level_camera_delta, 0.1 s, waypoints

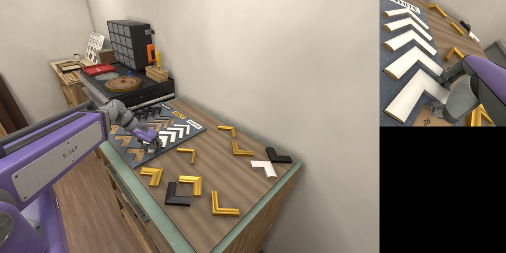R -168 552 632, 2 100 0, 100 -2 -2, 38, tips 15 20 122, 24 73 123, 6 73 123, -8 31 79, -18 32 71. Base. Camera 590, 0 57 82, 100 -1 0

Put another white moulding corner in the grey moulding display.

R500499500499501500499t500501500i500500500m500500500r500500500l501500500 B500499500
